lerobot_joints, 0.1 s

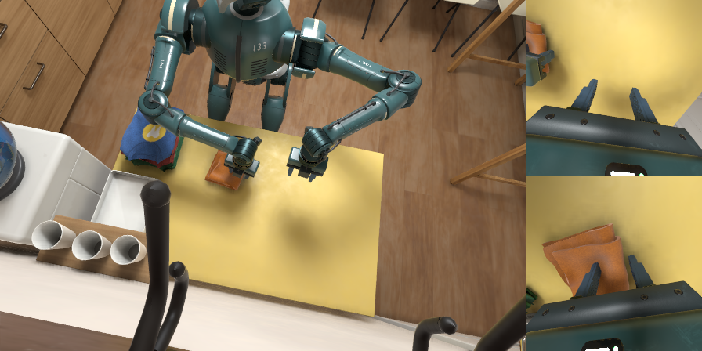R joints 85 0 -93 80 -95 92 -90, 427 62 781, 0 -11 -99, 16 98 -11, 51. L joints 122 58 -115 111 103 -84 43, 436 270 910, 8 0 -100, 9 100 0, 59. Torso joints 262. Base. Camera 776 159 1796, -33 -1 -94, -19 98 6
{"right_j1.pos": 85.4, "right_j2.pos": -0.2, "right_j3.pos": -93.3, "right_j4.pos": 80.1, "right_j5.pos": -95.1, "right_j6.pos": 92.0, "right_j7.pos": -90.4, "right_grip.pos": 46, "left_j1.pos": 122.1, "left_j2.pos": 58.2, "left_j3.pos": -114.6, "left_j4.pos": 110.6, "left_j5.pos": 103.0, "left_j6.pos": -84.2, "left_j7.pos": 43.4, "left_grip.pos": 53, "t1.pos": 261.5, "forward.pos": 0.0, "left.pos": 0.0, "turn_left.pos": 0.0}

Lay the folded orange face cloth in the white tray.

{"right_j1.pos": 85.1, "right_j2.pos": 0.0, "right_j3.pos": -93.4, "right_j4.pos": 80.3, "right_j5.pos": -95.3, "right_j6.pos": 91.5, "right_j7.pos": -90.4, "right_grip.pos": 46, "left_j1.pos": 122.1, "left_j2.pos": 58.2, "left_j3.pos": -114.6, "left_j4.pos": 110.6, "left_j5.pos": 103.1, "left_j6.pos": -84.2, "left_j7.pos": 43.4, "left_grip.pos": 53, "t1.pos": 261.3, "forward.pos": 0.0, "left.pos": -0.1, "turn_left.pos": 0.0}
